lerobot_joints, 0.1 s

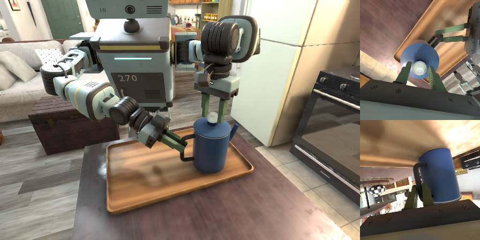R joints 112 0 -100 67 -83 14 -6, 599 226 998, 32 86 -41, -94 35 0, 13. L joints 135 45 -99 79 -77 98 172, 568 316 1086, 0 1 -100, -68 -73 -1, 44. Torso joints 423. Base. Camera 1040 225 1358, -85 -1 -52, -1 100 0
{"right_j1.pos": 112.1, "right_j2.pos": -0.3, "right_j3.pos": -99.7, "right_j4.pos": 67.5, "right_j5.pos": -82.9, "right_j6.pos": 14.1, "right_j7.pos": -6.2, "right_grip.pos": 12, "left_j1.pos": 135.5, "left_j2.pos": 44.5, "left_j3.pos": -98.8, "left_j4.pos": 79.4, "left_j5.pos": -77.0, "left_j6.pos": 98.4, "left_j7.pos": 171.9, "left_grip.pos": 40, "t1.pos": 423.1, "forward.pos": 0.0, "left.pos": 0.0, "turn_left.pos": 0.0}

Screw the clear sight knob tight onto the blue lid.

{"right_j1.pos": 112.6, "right_j2.pos": -0.3, "right_j3.pos": -100.2, "right_j4.pos": 67.6, "right_j5.pos": -83.5, "right_j6.pos": 13.8, "right_j7.pos": -5.5, "right_grip.pos": 0, "left_j1.pos": 143.7, "left_j2.pos": 41.8, "left_j3.pos": -112.6, "left_j4.pos": 79.1, "left_j5.pos": -68.9, "left_j6.pos": 92.1, "left_j7.pos": 172.2, "left_grip.pos": 40, "t1.pos": 421.7, "forward.pos": 0.1, "left.pos": 0.0, "turn_left.pos": 0.0}
